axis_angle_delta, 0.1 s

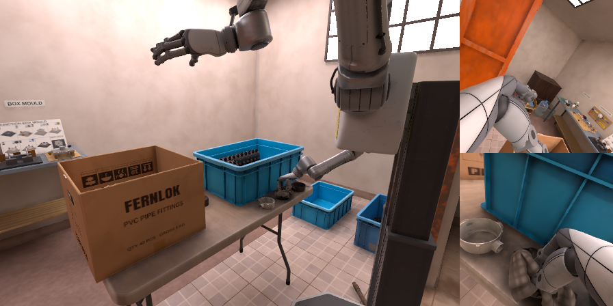R 407 -295 22, 3 26 -97, 99 -12 0, 0, tips 16 39 135, 28 52 135, 7 53 136, -11 47 60. L 539 379 705, 92 -14 -37, -19 -98 -8, 104, tips 9 10 133, 25 -112 135, 7 -113 135, -11 -113 131. Base. Camera 60 908 612, 48 -84 -26, -87 -50 -1

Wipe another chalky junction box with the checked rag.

right position: -0.3 -0.1 -0.7; rotation: 0.44 0.82 -0.36 0.3; thumb: 0.5 3.9 -1.8; index: -0.8 -1.6 -0.8; middle: -0.2 -1.8 -1.1; ring: 0.0 0.0 0.0
left position: -0.2 -0.1 0.1; rotation: 0.62 -0.78 0.02 0.1
